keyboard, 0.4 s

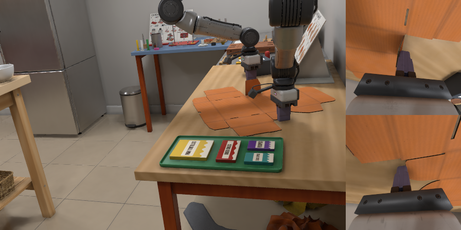R 321 457 1085, 0 100 0, -13 0 99, 0. L 279 400 1391, 0 100 -2, -13 3 99, 0. Base. Camera 469, -4 35 94, 99 12 0

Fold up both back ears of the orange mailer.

L> d6 f32 s40 k4
